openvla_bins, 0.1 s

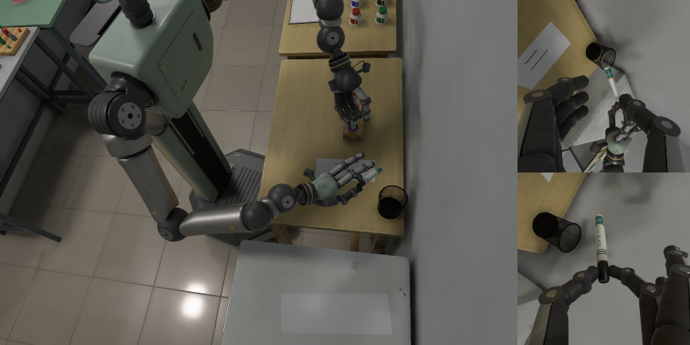R 279 35 995, 94 -14 32, 7 -83 -55, 9, tips 0 -15 144, 23 82 144, 0 12 146, -23 80 144. L 295 -166 1044, 41 87 27, 36 12 -93, 40, tips 0 30 145, 23 -28 147, 0 -28 147, -23 -28 147. Base. Camera 1180, -19 -44 -88

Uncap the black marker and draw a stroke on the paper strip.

120 123 131 138 137 125 0 128 128 128 128 128 128 128 128 128 128 128 128 121 143 124 127 126 121 81 128 128 128 128 128 128 128 128 128 128 128 128 128 128 128
